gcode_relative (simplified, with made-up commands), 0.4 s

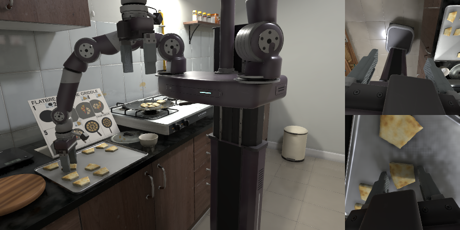R 437 -429 19, 0 0 -100, -67 -74 0, 59. L 351 5 425, 0 0 -100, 0 -100 0, 94. Base. Camera 709 532 464, -64 -72 -26, -74 67 -4

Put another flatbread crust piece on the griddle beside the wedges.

T1 G91 G1 X0.1 Y0.4 Z-0.3 A0.0 B0.0 C0.0 S39.6
